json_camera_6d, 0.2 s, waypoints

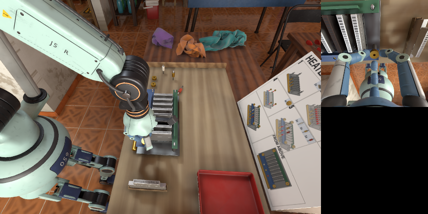R -53 104 519, 3 64 77, -59 64 -50, 27, tips 0 -21 146, 18 11 147, -19 11 147. Base. Camera 566, -3 -63 -77
{"arm": {"position": [-0.053, 0.104, 0.519], "rotation": [0.810, 0.434, -0.395, -0.586, 0.636, -0.503], "gripper": 0.027, "thumb": [0.000, -0.021, 0.146], "index": [0.018, 0.011, 0.147], "middle": [-0.019, 0.011, 0.147]}, "base": [0.000, 0.000, 0.000]}

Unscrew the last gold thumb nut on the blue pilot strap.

{"arm": {"position": [-0.052, 0.107, 0.523], "rotation": [0.167, 0.753, -0.636, -0.985, 0.151, -0.079], "gripper": 0.026, "thumb": [0.000, -0.021, 0.146], "index": [0.017, 0.010, 0.146], "middle": [-0.018, 0.010, 0.147]}, "base": [0.000, 0.000, 0.000]}
